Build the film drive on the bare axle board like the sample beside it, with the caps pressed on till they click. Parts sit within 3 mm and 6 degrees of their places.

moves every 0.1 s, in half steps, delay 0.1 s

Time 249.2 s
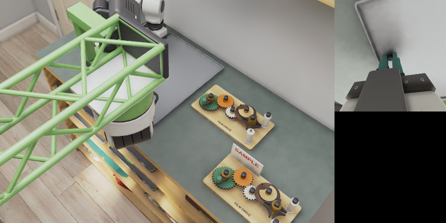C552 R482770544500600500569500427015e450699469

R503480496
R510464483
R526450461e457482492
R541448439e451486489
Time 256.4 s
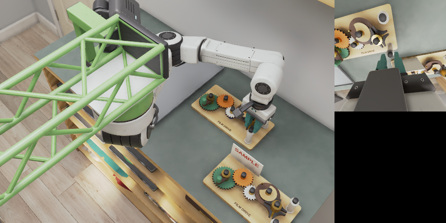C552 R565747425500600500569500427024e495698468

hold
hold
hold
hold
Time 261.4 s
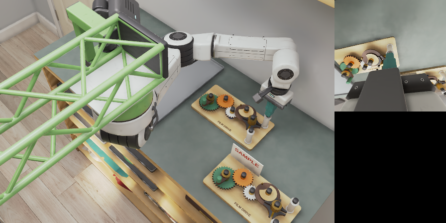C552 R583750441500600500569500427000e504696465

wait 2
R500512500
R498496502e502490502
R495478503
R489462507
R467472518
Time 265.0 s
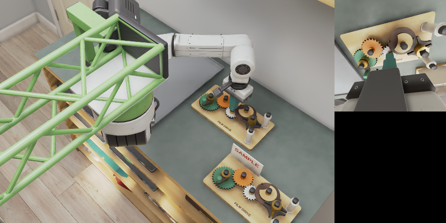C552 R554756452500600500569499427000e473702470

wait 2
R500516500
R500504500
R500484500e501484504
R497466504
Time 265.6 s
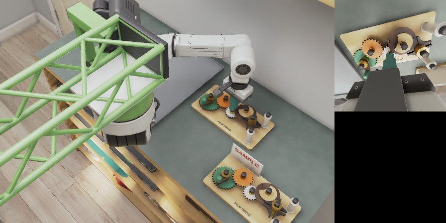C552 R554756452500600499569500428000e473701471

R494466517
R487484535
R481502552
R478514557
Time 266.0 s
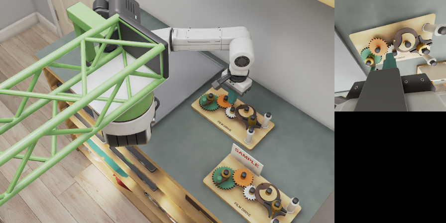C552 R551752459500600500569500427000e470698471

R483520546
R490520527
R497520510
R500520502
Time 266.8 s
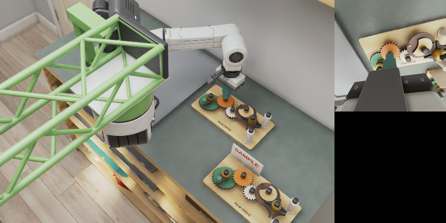C552 R549756466500600500569499427000e466699471

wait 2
R500516500
R500504500
R500484500
R496466499
R482464499
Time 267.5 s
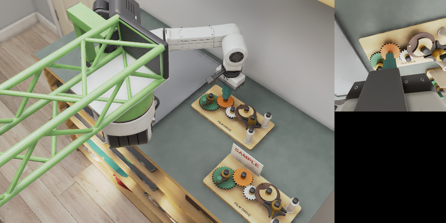C552 R549754466500600500569500427000e466698471

R463478503
R445494506
R439504506e441500492
R451512503e453502491
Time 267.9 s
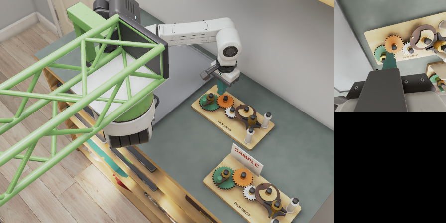C552 R540751466500600500569500427000e456697470

R471514502
R488518500
R496518499
R500518500
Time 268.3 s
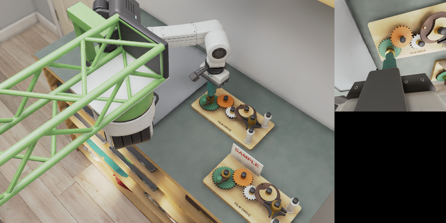C552 R535754467500600500569500427000e452699469

R500520500
R500524500
R500526500
R500526500
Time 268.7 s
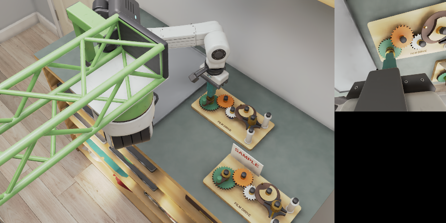C552 R535754467500600500569500427000e452699469

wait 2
R500516500
R500506500
R500486500
R500466500
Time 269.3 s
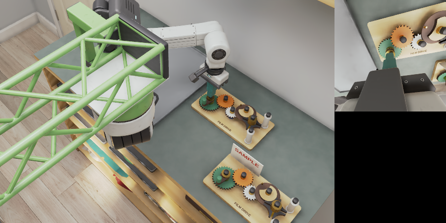C552 R535754467500600500569500427000e452699469

R500460498
R500472500e503480505
R500486500e499482504
Re500492502
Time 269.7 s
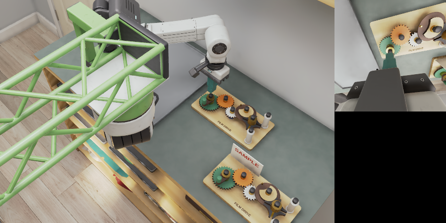C552 R535747467500600500569500427000e452695470

hold
hold
hold
R503490494500500500540
R506476487500500500540
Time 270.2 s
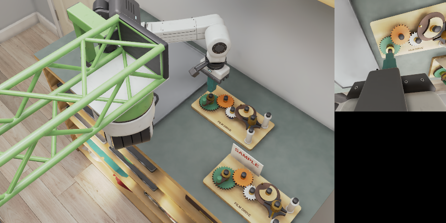C552 R535747467500600500569500427000e453695470

R512452473500500500540
R513436463500500500540
R516426458500500500540
R516428460500500500540
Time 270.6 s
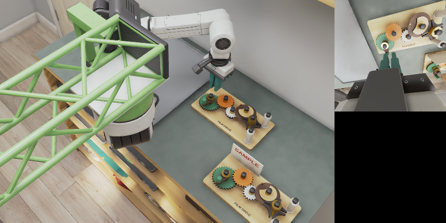C552 R537735460500600500569500428019e457689472

R512444469500500500540e525482506
R507464481500500500540
R503484490500500500533
hold
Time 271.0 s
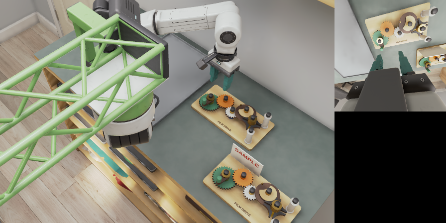C552 R539726455500600500569500428055e461686473

hold
hold
hold
hold
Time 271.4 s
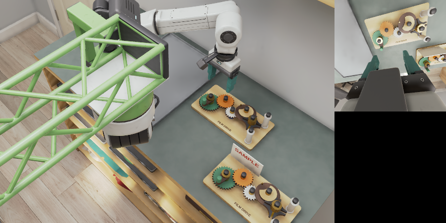C552 R539726455500600500569500427070e461686473

hold
hold
hold
hold
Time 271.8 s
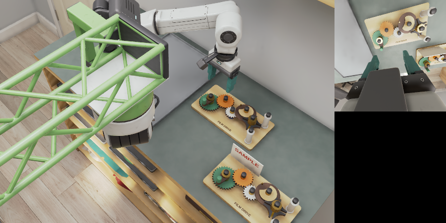C552 R539726455500600500569500427070e461686473

hold
hold
hold
hold
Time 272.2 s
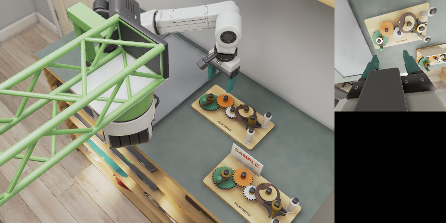C552 R539726455500600500569500427070e461686473

done
